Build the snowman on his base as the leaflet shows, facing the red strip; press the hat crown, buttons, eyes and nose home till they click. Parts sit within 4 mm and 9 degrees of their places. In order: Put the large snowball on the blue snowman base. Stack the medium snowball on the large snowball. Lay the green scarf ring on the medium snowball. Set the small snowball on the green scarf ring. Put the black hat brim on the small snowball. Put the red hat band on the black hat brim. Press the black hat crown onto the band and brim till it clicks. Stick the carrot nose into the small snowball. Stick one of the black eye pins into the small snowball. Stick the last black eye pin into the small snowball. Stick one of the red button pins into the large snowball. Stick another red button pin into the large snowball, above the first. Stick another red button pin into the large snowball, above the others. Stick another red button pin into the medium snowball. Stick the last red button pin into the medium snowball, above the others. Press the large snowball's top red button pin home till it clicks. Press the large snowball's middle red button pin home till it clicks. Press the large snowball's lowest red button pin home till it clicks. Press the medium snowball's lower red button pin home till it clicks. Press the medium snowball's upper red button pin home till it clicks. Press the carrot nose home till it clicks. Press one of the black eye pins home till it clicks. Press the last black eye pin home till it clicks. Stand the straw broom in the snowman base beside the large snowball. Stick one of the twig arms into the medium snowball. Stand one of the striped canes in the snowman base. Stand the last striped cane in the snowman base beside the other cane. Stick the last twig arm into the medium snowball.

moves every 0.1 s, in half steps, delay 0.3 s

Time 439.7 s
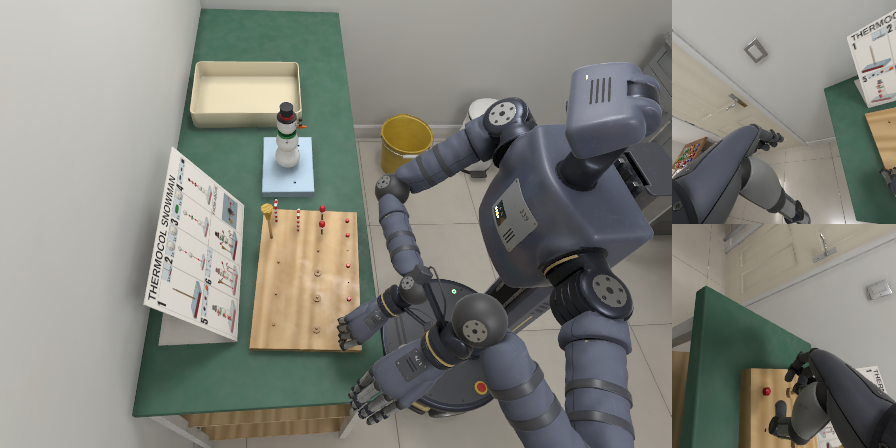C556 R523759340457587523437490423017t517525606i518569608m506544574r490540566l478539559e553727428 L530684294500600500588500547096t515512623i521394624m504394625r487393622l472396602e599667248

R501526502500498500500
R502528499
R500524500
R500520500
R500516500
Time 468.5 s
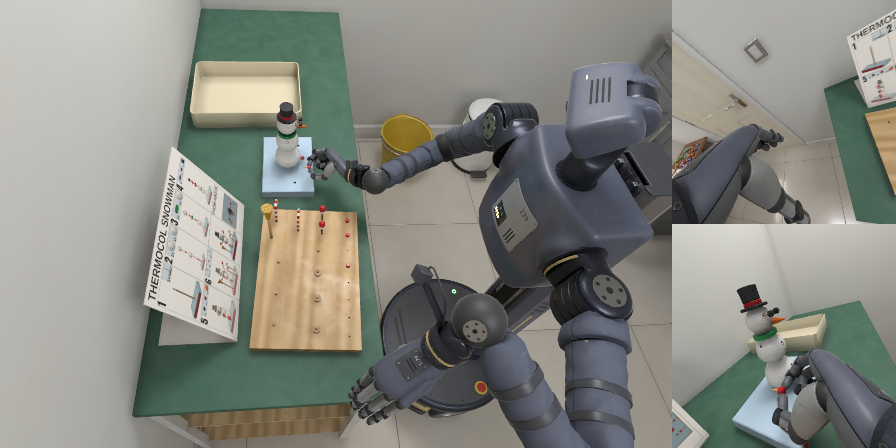C556 R495748463413549498488484598002t517533607i519556608m506544567r490541560l478541554e604741485 L530684294500600500588500547096t515512623i521394624m504394625r487393622l472396602e599668248

R500528543500500500500
R499516520
hold
R500500500
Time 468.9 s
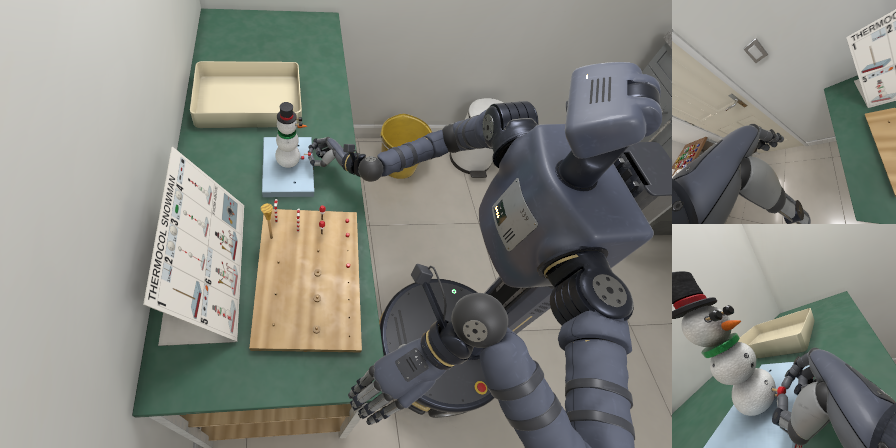C556 R495755481412547500494490599002t517533607i519556608m506544567r490541560l478541554e610737491 L530683294500600500588500547096t515512623i521394624m504394625r487393622l472396602e599667248

hold
hold
R500500500500498500500
R499500498501496497500
R497500499500494496500
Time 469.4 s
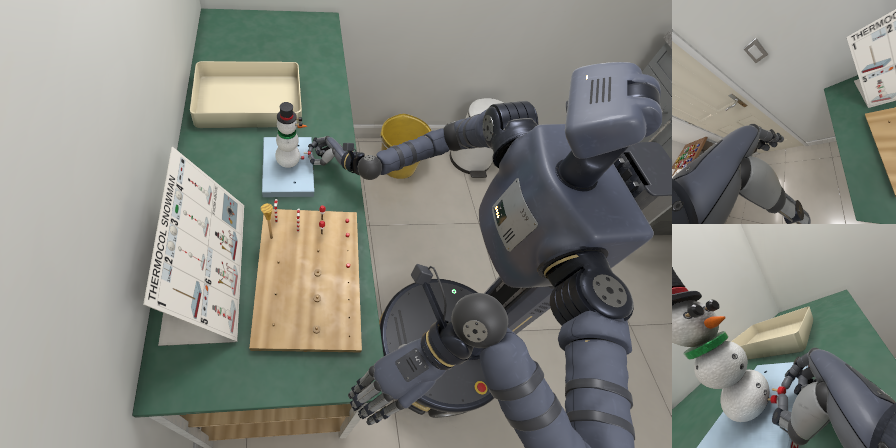C556 R494757484412547500494490599002t517533607i519556608m506544567r490541560l478541554e611736491 L530683294500600500588500547096t515512623i521394624m504394625r487393622l472396602e599667248

R497502499500492496500
R498502501501492497500
R499500503501494497500
R498500501500494496500
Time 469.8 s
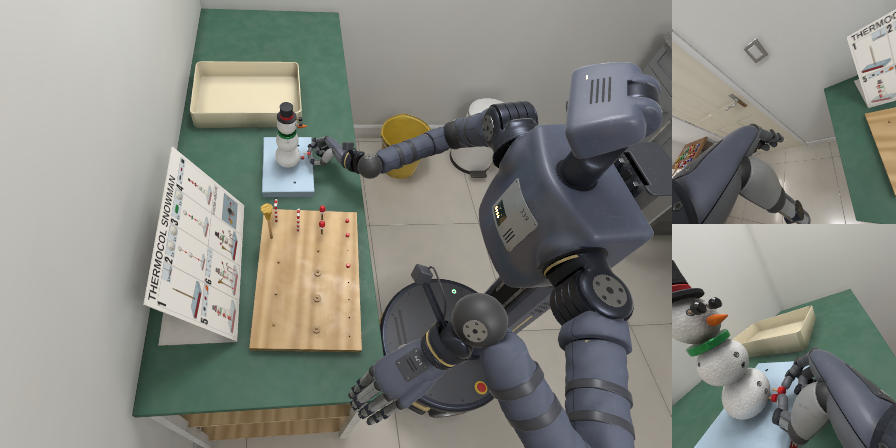C556 R494757483413549497491490599002t517533607i519556608m506544567r490541560l478541554e611735492 L530683294500600500588500547096t515512623i521394624m504394625r487393622l472396602e599667248

R497500499500492496500
R498500501501492497500
R499500503501494497500
R498500501499494496500
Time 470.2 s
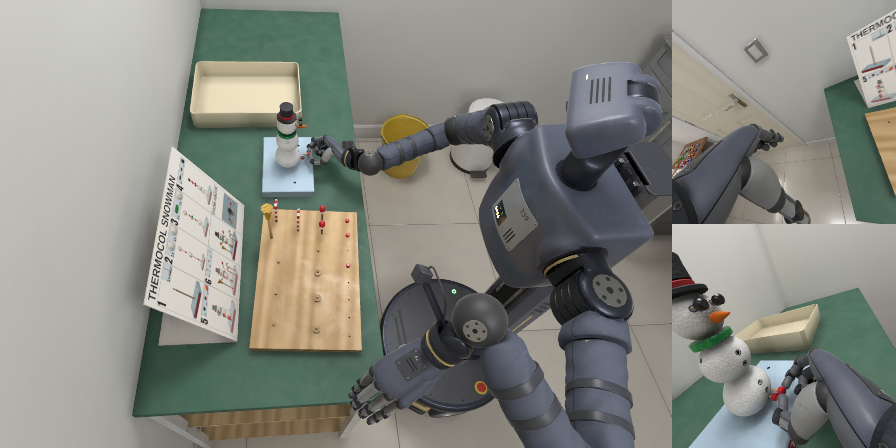C556 R494757483414551493486490598002t517533607i519556608m506544567r490541560l478541554e611733495 L530683294500600500588500547096t515512623i521394624m504394625r487393622l472396602e599667248

R496498500499494498500
R496498500501496497500
R496500500501496497500
R491500499
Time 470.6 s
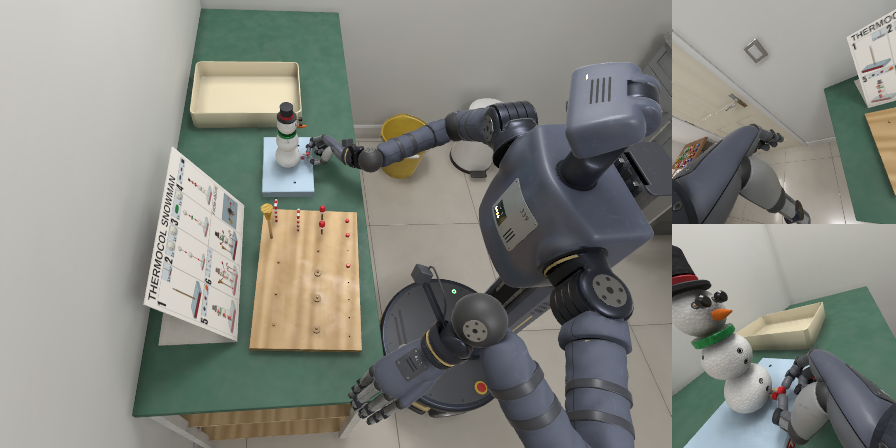C556 R493757483416553489481490598002t517533607i519556608m506544567r490541560l478541554e611731497 L530683294500600500588500547096t515512623i521394624m504394625r487393622l472396602e599667248

R491500499
R490500497
R490500497
Re492498501
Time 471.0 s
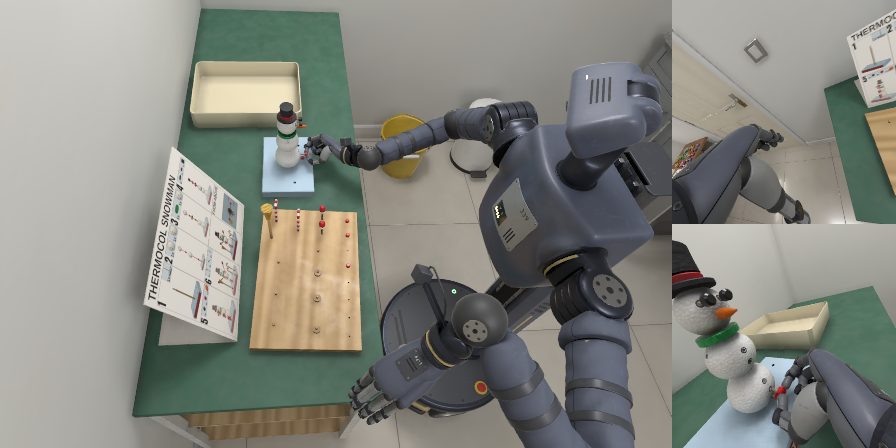C556 R492757483417554487478489597002t517533607i519556608m506544567r490541560l478541554e610730498 L530683294500600500588500547096t515512623i521394624m504394625r487393622l472396602e599667248

hold
Rt500501499i501496498l501499501
hold
hold
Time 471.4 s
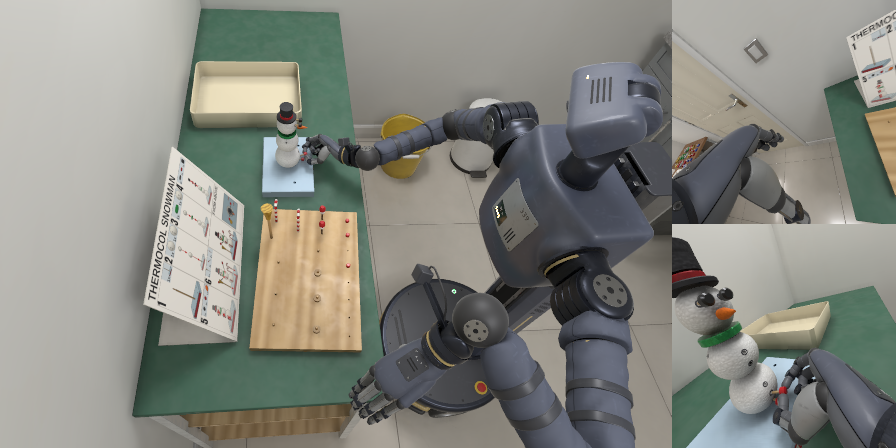C556 R491757483417554487478490597002t517534606i519556608m506544567r490541560l478541554e609730498 L530683294500600500588500547096t515512623i521394624m504394625r487393622l472396602e599667248

R506500500
R515500500
R518500501
R515500500
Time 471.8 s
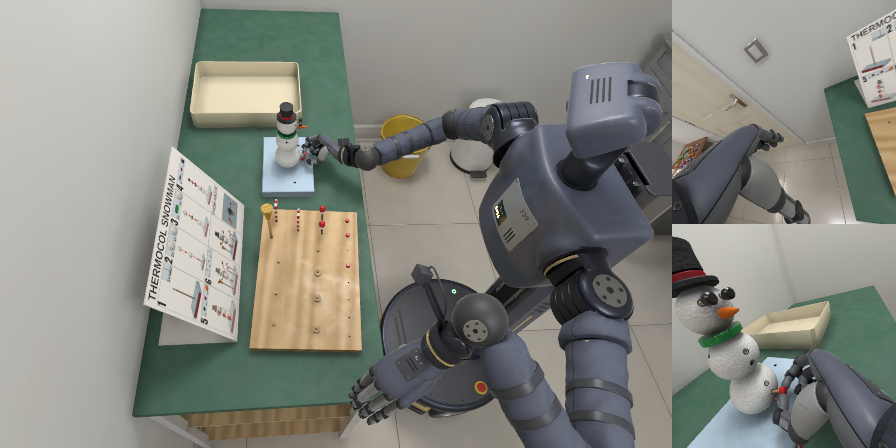C556 R490757483417554487478490597002t517534606i519556608m506544567r490541560l479540555e608730498 L530683294500600500588500547096t515512623i521394624m504394625r487393622l472396602e599667248

R511500500
hold
hold
hold
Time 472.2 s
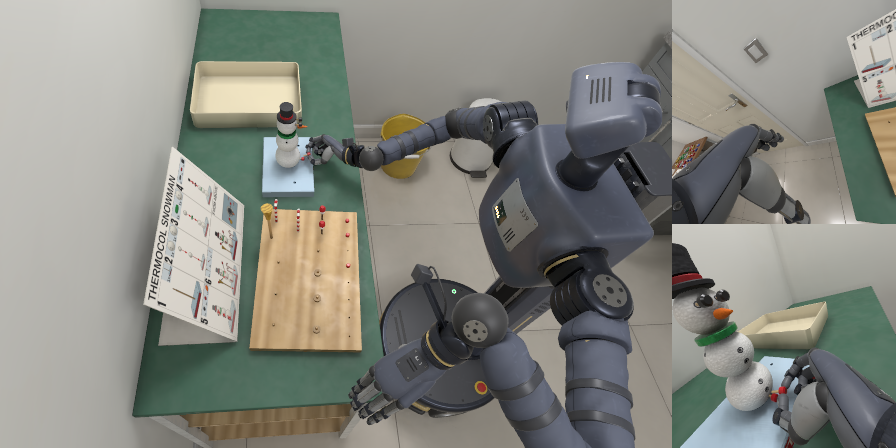C556 R494757483417554487478490597002t517534606i519556608m506544567r490541560l479540555e611730498 L530683294500600500588500547096t515512623i521394624m504394625r487393622l472396602e600667248

hold
R500500500500504500500
R499500498500508500500
R499498496501508502500
R499498496501510502500
R499500498498510501500
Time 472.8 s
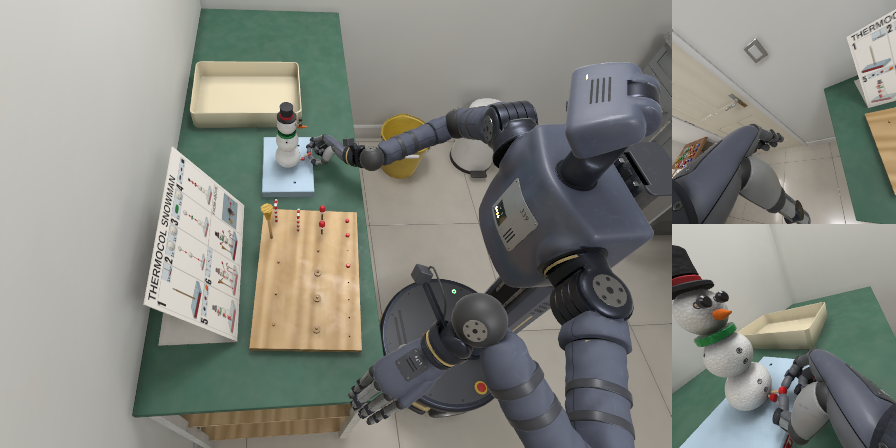C556 R494757483417554488479490597002t517534606i519556608m506544567r490541560l479540555e611730498 L530683294500600500588500547096t515512623i521394624m504394625r487393622l472396602e599667248

R499500498498510501500
R499498498501510502500
R499498496501508502500e489510489
R501500497500508500500e490508491
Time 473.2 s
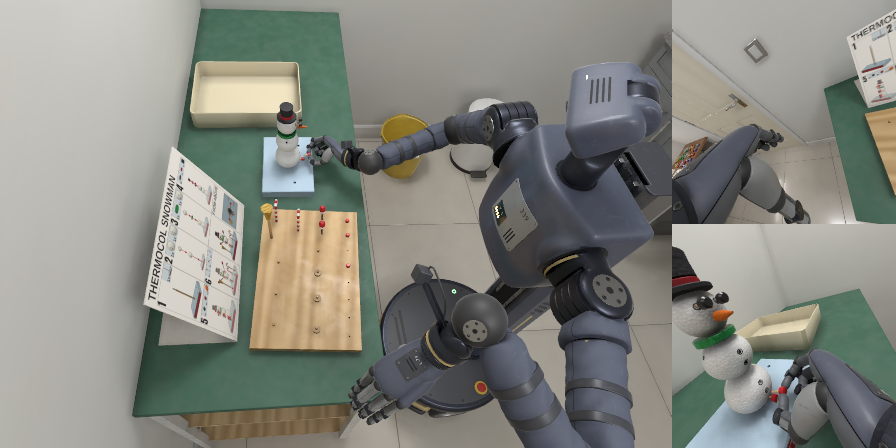C556 R494757483416553494486490599002t517534606i519556608m506544567r490541560l479540555e610733495 L530683294500600500588500547096t515512623i521394624m504394625r487393622l472396602e599667248

R499500498500510500500e490510487
R499500498501510502500
R499500498501510502500
R499500498500510500500
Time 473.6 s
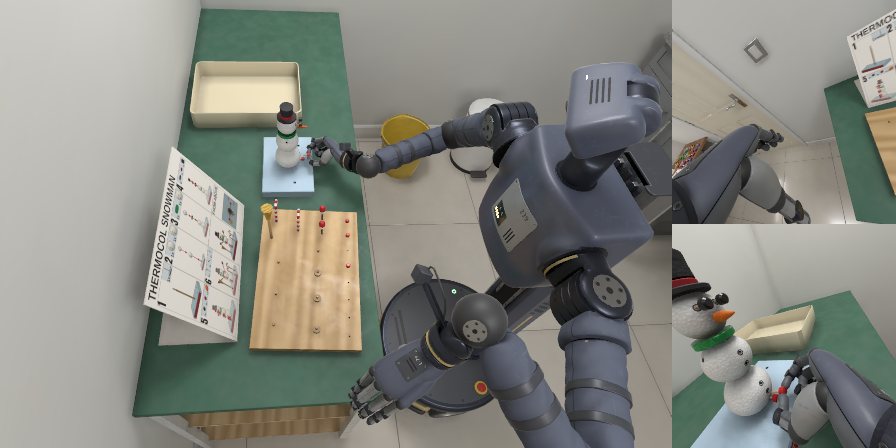C556 R494757482415553499493490599002t517534606i519556608m506544567r490541560l479540555e608736492 L530684294500600500588500547096t515512623i521394624m504394625r487393622l472396602e599668248

R499500498500510500500
R497500499500508500500
R497500499501508502500
R495500498
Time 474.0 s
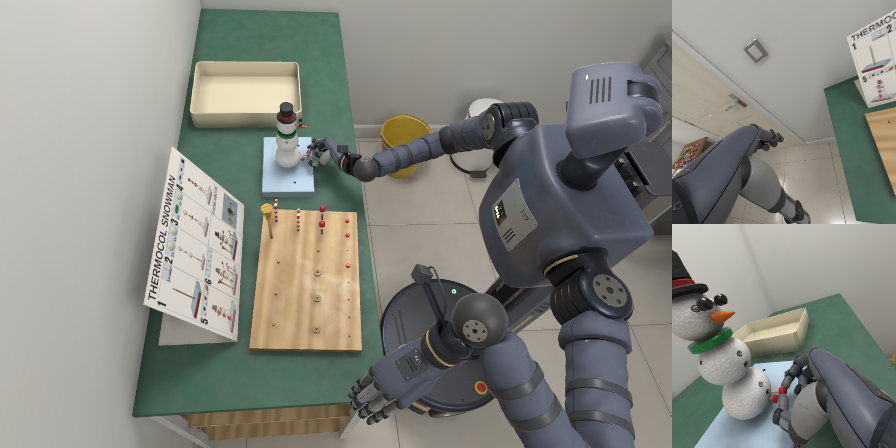C556 R493757482415552506500489599002t517534606i519556608m506544567r490541560l479540555e606738488 L530683294500600500588500547096t515512623i521394624m504394625r487393622l472396602e599667248

R493500499498504501500
R491498499
R491500499
hold
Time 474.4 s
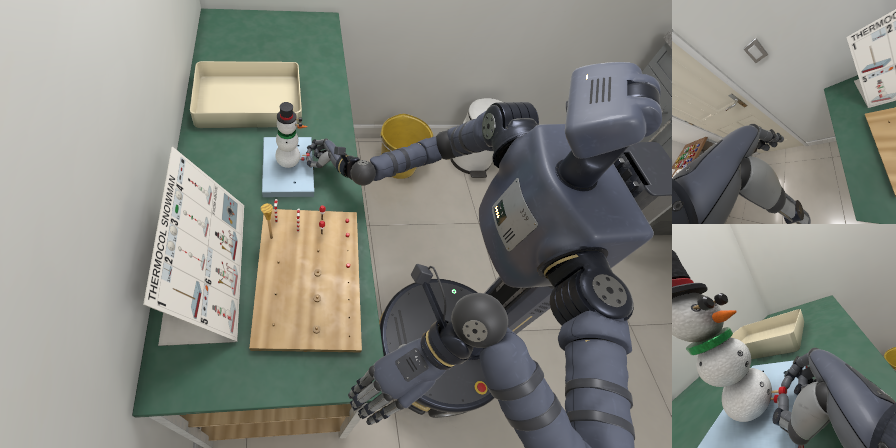C556 R493757482415551510506489599002t517534606i519556608m506544567r490541560l479540555e605740485 L530683294500600500588500547096t515512623i521394624m504394625r487393622l472396602e599667248

hold
hold
hold
hold
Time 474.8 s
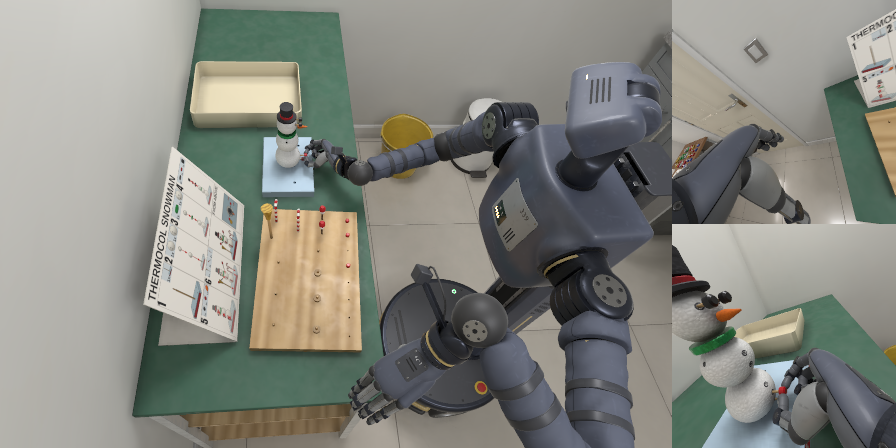C556 R491757482415551511507490599002t517534606i519556608m506544567r490541560l479540555e603741484 L530683294500600500588500547096t515512623i521394624m504394625r487393622l472396602e600667248

R498500501
R494500500
R494500500
R496500500
R496500500
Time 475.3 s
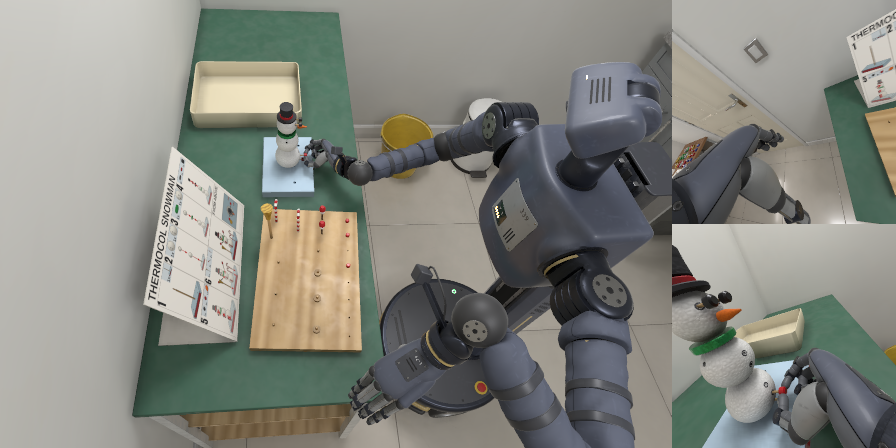C556 R491757482415551511507490599002t517534606i519556608m506544567r490541560l479540555e603741484 L530683294500600500588500547096t515512623i521394624m504394625r487393622l472396602e600667248

hold
hold
hold
hold
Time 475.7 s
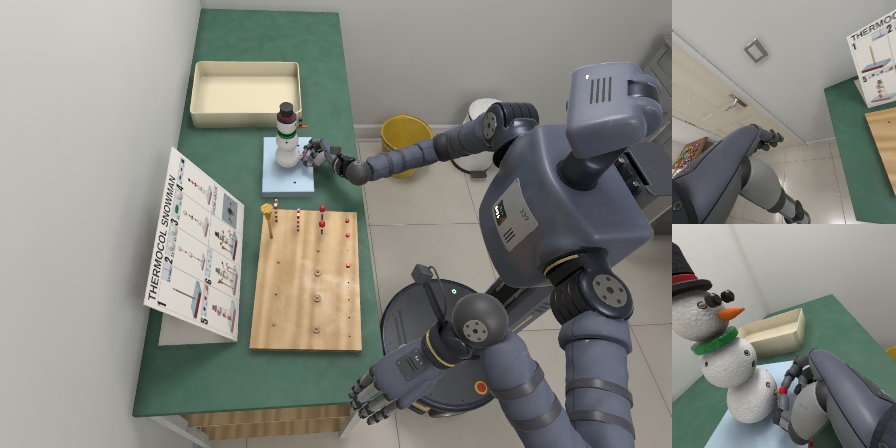C556 R490757482415551511507490599002t517534606i519556608m506544567r490541560l479540555e602741484 L530683294500600500588500547096t515512623i521394624m504394625r487393622l472396602e599667248

Rl500500499
R497500499t500502499i500495498m500500499r500501499l500501499
R497500497m500500498r500501498l500501498
hold
Rt500501499i501497498
R498498501m500500501l500500501
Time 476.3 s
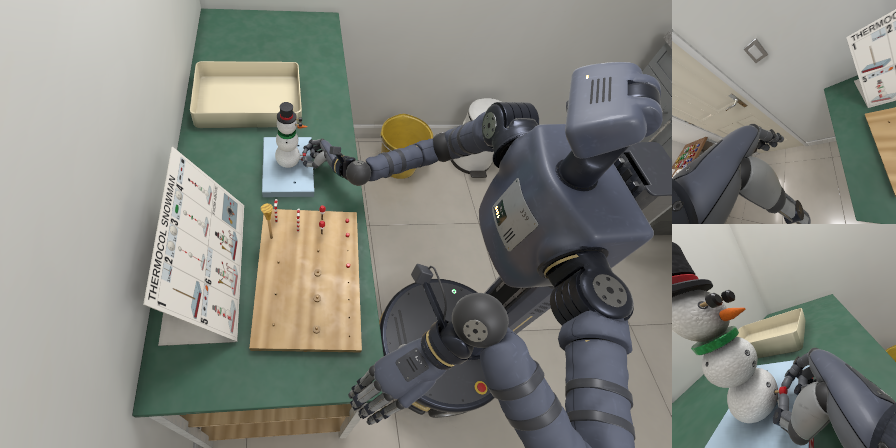C556 R490757482415551511507490599001t517534606i519556608m506544567r490542560l478541554e602741484 L530683294500600500588500547096t515512623i521394624m504394625r487393622l472396602e599667248

R497500503r500500501
Rm500500502
R498502501r500499502l501499501
R498502501
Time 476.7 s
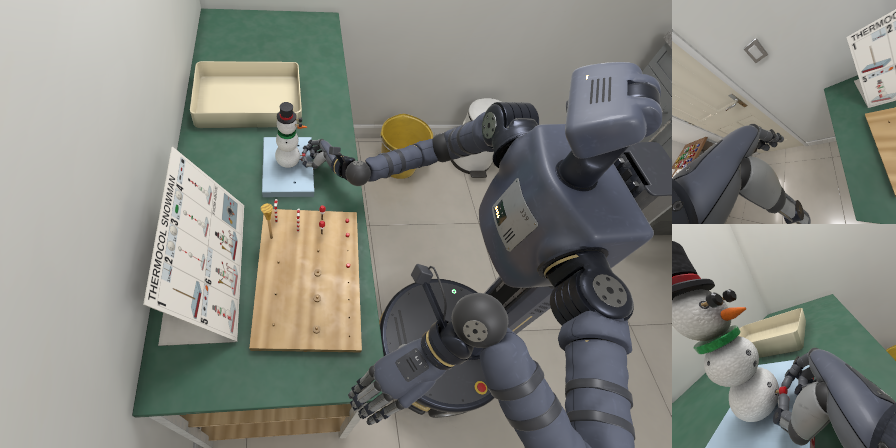C556 R490757482415551511507490599001t516534606i519556608m506544566r490542558l478541553e602741483 L530683294500600500588500547096t515512623i521394624m504394625r487393622l472396602e599667248

R497504499
hold
R499500498
R499498498
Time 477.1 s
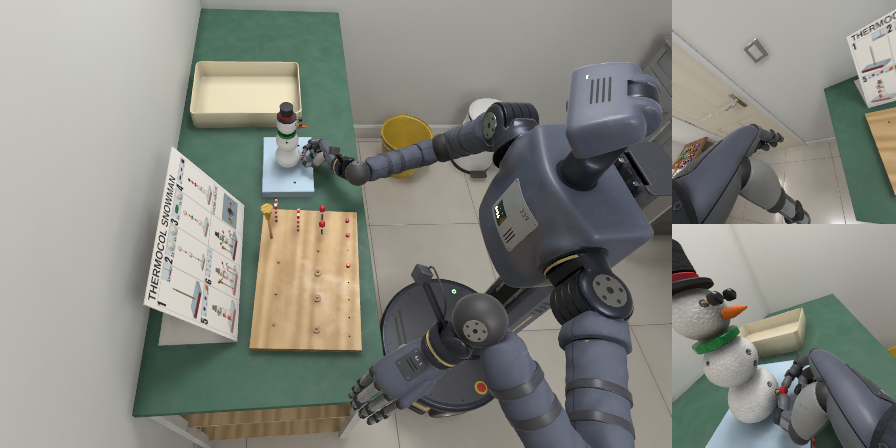C556 R489757482415551511507490599001t516534606i519556608m506544568r490541560l479540555e602741483 L530683294500600500588500547096t515512623i521394624m504394625r487393622l472396602e600667248

Ri500496499
Ri500497499
hold
R498500501
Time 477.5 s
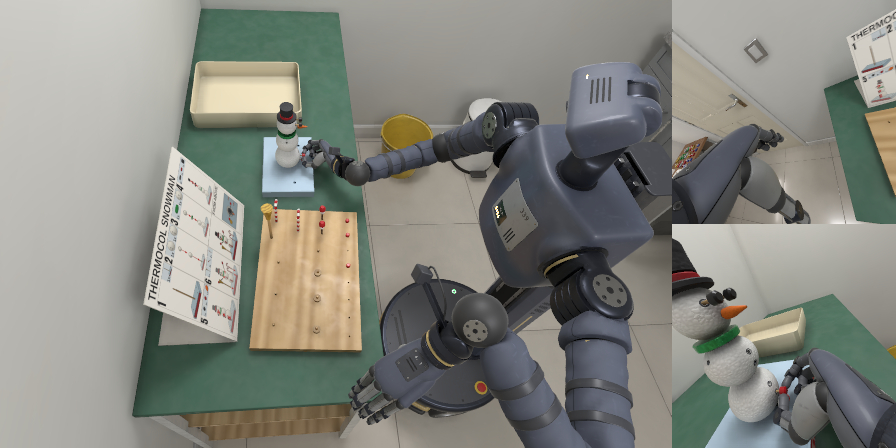C556 R489757482415551511507490599001t516534606i519556608m506544568r490541560l479540555e601741483 L530683294500600500588500547096t515512623i521394624m504394625r487393622l472396602e599667248

hold
hold
Rt500500499i500498500
Rt501500500i500499500
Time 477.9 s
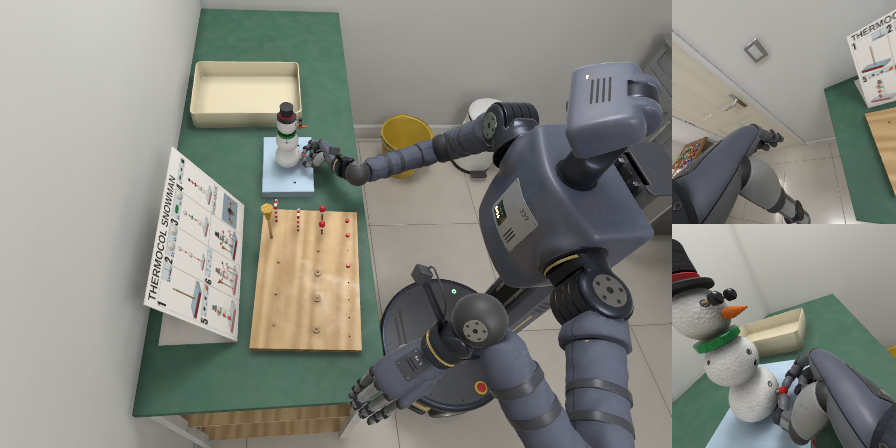C556 R489757482415551511507490599002t516534606i519556608m506544568r490541560l479540555e601741483 L530683294500600500588500547096t515512623i521394624m504394625r487393622l472396602e599667248

Rt500498500i500501500
Rt500497501i500503500
Rt500496500i500504499
Rt500492501i499510499m500500502r500500501l500500501
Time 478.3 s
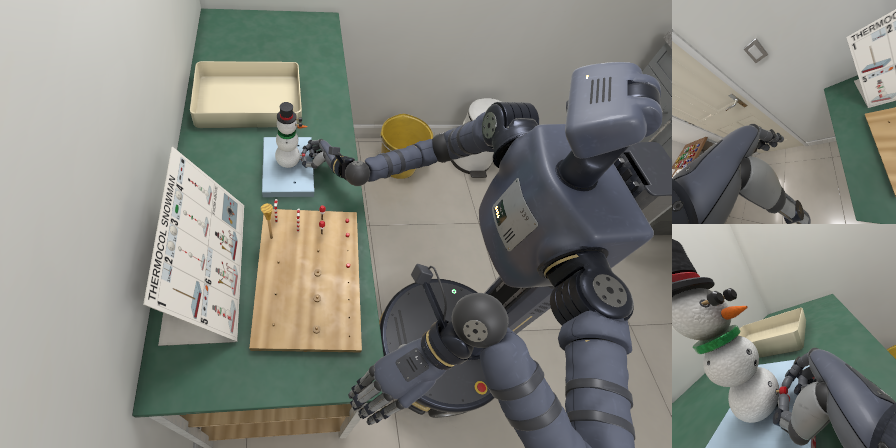C556 R489757482415551511507490599002t517533606i518557608m506544568r490541560l479540555e601741483 L530683294500600500588500547096t515512623i521394624m504394625r487393622l472396602e599667248

Rt500494500i498510500m500499504r500500502l500500502
Ri499507500m500499505r500499504
Rl500500502
Rm500500502r500500502l500500502
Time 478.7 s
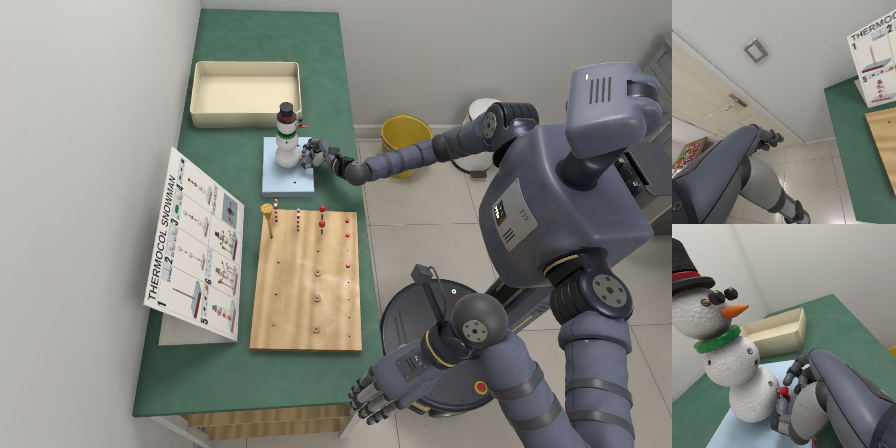C556 R489757482415551511507490599013t516527607i518564607m506544569r490541561l479540555e601741483 L530683294500600500588500547096t515512623i521394624m504394625r487393622l472396602e600667248

Rm500500502r500500502
Rl500500501
Rl500500501
hold
Rl501499501
R511500500
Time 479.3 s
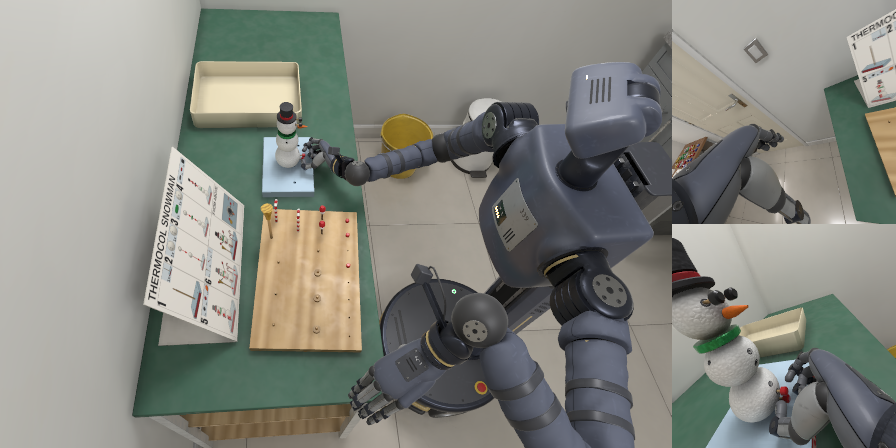C556 R489757482415551511507490599016t517525606i517569608m506543574r490540566l478540559e601741483 L530683294500600500588500547096t515512623i521394624m504394625r487393622l472396602e600667248

R530500501e524494516
R550496495502500499500e536492520
R559492481504498499500e543496515
R554488461509492494500e534496510
R538484444515482490500e517494510
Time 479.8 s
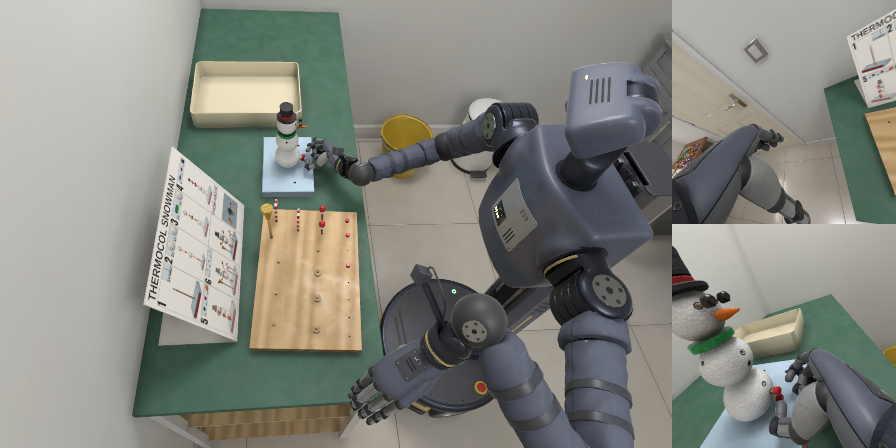C556 R493757482415551511507490599016t517525606i517569608m506543574r490540566l479539560e604741485 L530684294500600500588500547096t515512623i521394624m504394625r487393622l472396602e599667248

R523482439523476487500e503492512
R515484440524474484500e496490510
R510484444526474483500e489490511
R509486447526474483500e487490512
